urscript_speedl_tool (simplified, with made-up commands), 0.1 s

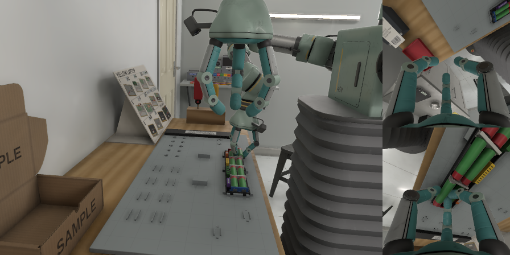R 169 342 917, -10 99 2, -99 -11 9, 12, tips 0 -20 146, 7 8 142, -8 8 142. L 70 85 435, 0 100 0, 15 0 99, 37, tips 0 27 147, 22 -13 146, -23 -13 146. Base. Camera 376, 1 27 96, 100 -3 0

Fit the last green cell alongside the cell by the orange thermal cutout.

right: speedl(in_tool([0.000, 0.000, 0.000, 0.00, 0.00, 0.00]), a=5)
right: rq_move(255)
right: set_thumb([0.000, -0.018, 0.011])
right: set_index([0.022, 0.016, 0.019])
right: set_middle([-0.028, 0.020, 0.019])
left: speedl(in_tool([0.000, 0.000, 0.000, 0.00, 0.00, 0.00]), a=5)
left: rq_move(190)
left: set_thumb([0.000, 0.000, 0.000])
left: set_index([0.000, 0.000, 0.000])
left: set_middle([0.000, 0.000, 0.000])
set_base([0.000, 0.000, 0.00])
